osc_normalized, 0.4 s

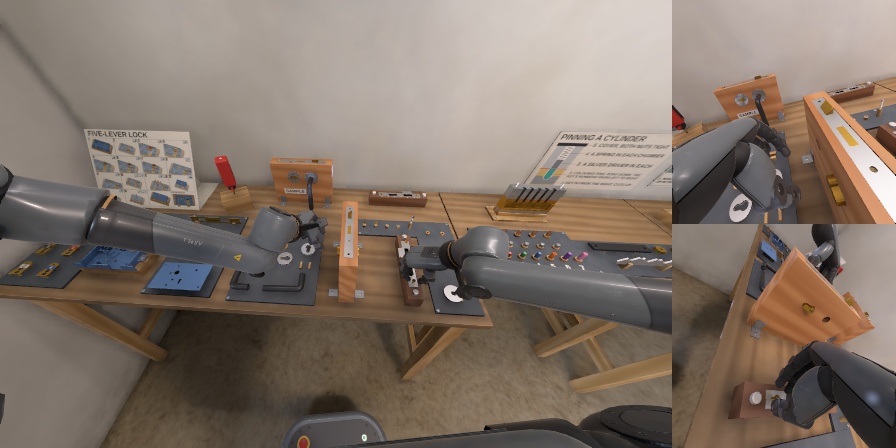R 444 -249 68, 6 -13 -99, 61 79 -7, 15, tips 17 31 123, 25 63 125, 6 62 125, -13 40 66. L 554 9 130, 4 -39 -92, -100 -6 -2, 25, tips 16 -18 123, 26 -75 125, 6 -44 74, -13 -40 67. Base. Camera 131 -6 613, 70 -5 -71, -7 -100 0

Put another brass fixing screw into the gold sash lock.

[0.001, -0.001, 0.080, 0.000, 0.000, 0.000, 0.69, 0.000, 0.000, 0.000, 0.000, -0.011, -0.005, 0.000, 0.000, 0.000, 0.000, 0.000, 0.000, 0.000, 0.000, 0.000, 0.000, 0.000, 0.000, 0.47, 0.000, 0.000, 0.000, 0.000, 0.000, 0.000, 0.000, 0.000, 0.000, 0.000, 0.000, 0.000, 0.000, 0.000, 0.000]
